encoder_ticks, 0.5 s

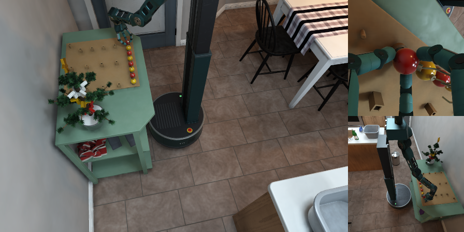R joints 46 28 53 -22 -70 -145, 334 -319 867, -28 28 -92, -13 94 33, 34, tips 0 -25 152, 22 12 152, -22 13 152. Torso joints 830. Base. Camera 288 1121 2048, -12 -52 -85, -98 20 2
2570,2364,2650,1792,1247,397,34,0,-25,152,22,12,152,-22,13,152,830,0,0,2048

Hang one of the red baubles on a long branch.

2570,2344,2778,1803,1147,355,19,0,-20,151,15,9,150,-16,9,150,830,0,0,2048
